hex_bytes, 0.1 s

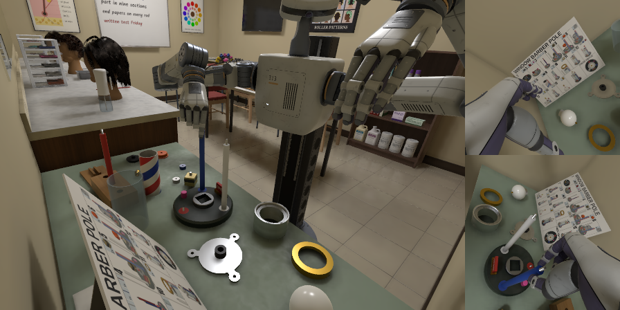R -82 247 652, 0 100 -3, 16 -3 -99, 8, tips 22 30 124, 16 62 125, 7 45 69, -10 41 61, -22 41 55. L 207 87 367, 0 100 0, 80 0 60, 96, tips 15 12 123, 21 -106 124, 4 -106 125, -13 -107 122, -28 -104 102. Base. Camera 470, 2 44 90, 100 -5 0

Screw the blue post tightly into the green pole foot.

800800800800800800F3E7C982D80683D7E280A800800800800800800800800800800800800800800800000800800800800800800800800800800800800800800800800800800
